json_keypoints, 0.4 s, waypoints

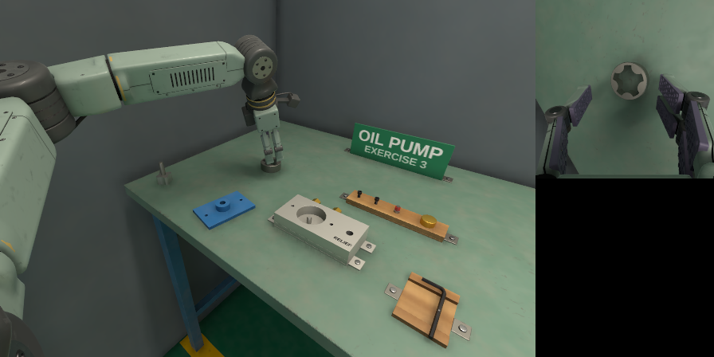R 863 -101 80, 41 -7 -91, -85 -38 -36, 75. Camera 221 -183 373, 85 12 -52, 13 -99 -1
{"arm": {"points": [813.7, -92.8, 188.7, 903.9, -82.7, 96.8, 822.4, -118.5, 62.4]}}

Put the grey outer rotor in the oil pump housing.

{"arm": {"points": [881.9, -101.1, 153.6, 927.2, -83.8, 33.9, 838.1, -118.1, 33.3]}}
